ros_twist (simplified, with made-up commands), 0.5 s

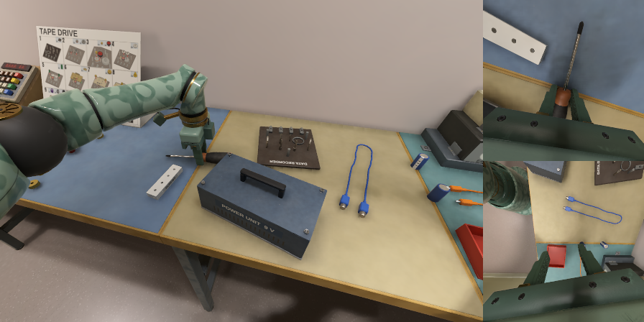R 438 -357 1126, 0 2 -100, 100 0 0, 55. L 649 116 854, 0 0 -100, 99 -13 0, 26. Base. Head 0 43. Camera 204 0 1255, 73 0 -68, 0 -100 0

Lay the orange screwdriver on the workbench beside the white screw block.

right_twist: {linear: {x: 0.000, y: 0.000, z: 0.000}, angular: {x: 0.00, y: 0.00, z: 0.00}}
right_gripper: {position: 0.055}
left_twist: {linear: {x: 0.000, y: 0.000, z: -0.001}, angular: {x: 0.00, y: 0.00, z: 0.00}}
left_gripper: {position: 0.044}
cmd_vel: {linear: {x: 0.000, y: 0.000}, angular: {z: 0.000}}
head: {pan: 0.00, tilt: 0.00}
